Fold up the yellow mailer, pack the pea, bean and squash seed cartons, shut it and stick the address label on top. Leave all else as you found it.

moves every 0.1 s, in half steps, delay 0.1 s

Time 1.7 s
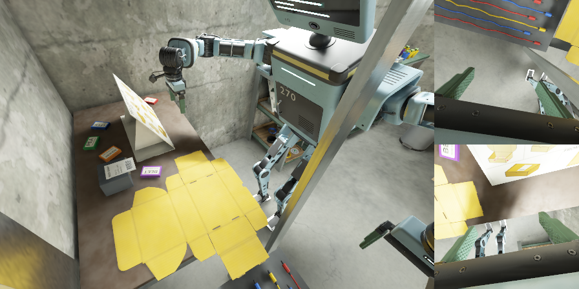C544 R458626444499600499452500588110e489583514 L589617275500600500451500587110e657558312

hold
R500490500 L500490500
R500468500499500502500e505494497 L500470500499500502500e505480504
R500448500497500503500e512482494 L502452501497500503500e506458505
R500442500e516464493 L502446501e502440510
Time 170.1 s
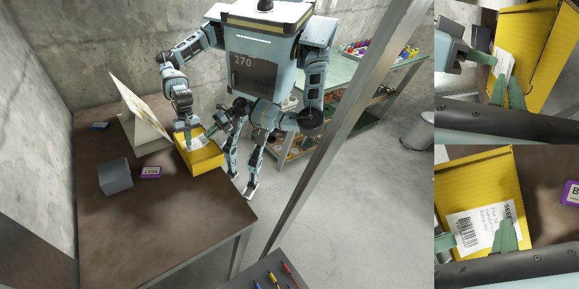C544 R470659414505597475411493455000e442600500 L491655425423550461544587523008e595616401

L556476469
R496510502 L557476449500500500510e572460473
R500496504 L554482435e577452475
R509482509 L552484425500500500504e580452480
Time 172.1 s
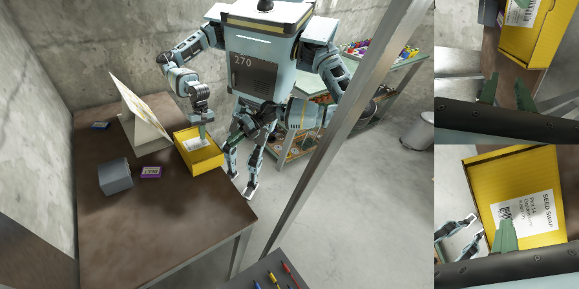C544 R486658422505597475411493456000e442601501 L515646401423550461544587523030e627600393

R500512500
hold
hold
hold
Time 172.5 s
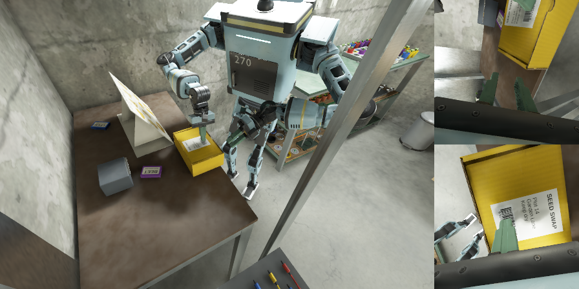C544 R486660422505597475411493456000e443602501 L515646402423550461544587523030e627600393

hold
R500486500
R499462503
R493438508
R489428519500500500515e477460512
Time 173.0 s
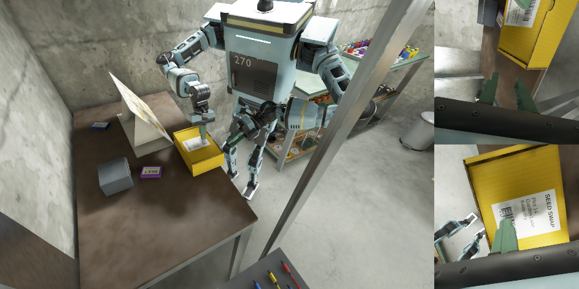C544 R486656422505597475411493455000e442601501 L515646401423550461544587523030e627600393

R484426530e473456518
R483430533500500500536
R488456521
hold
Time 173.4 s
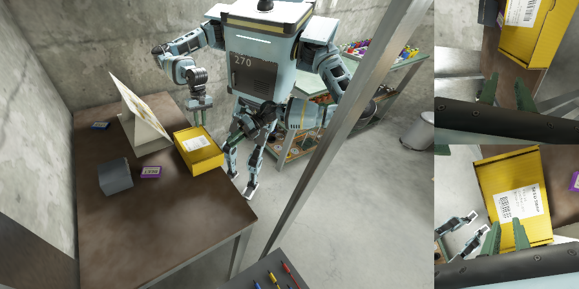C544 R483640428505597475411493456029e437592505 L515646401423550461544587523030e627600393

R500500500
hold
hold
hold
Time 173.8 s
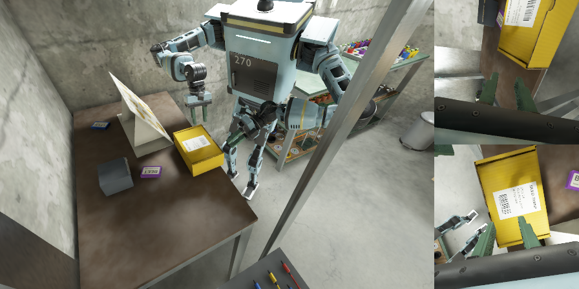C544 R483638429505597475411493456041e436592506 L515646401423550461544587523030e627600393

hold
hold
hold
hold
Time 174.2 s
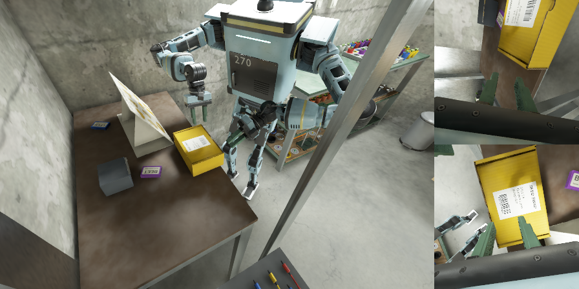C544 R483638429505597475411493456041e436591506 L515646401423550461544587523030e627600393

hold
hold
hold
hold
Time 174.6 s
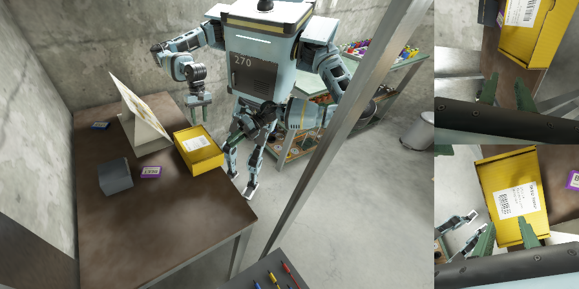C544 R483638429505597475411493456041e436591505 L515646401423550461544587523030e627600393

done
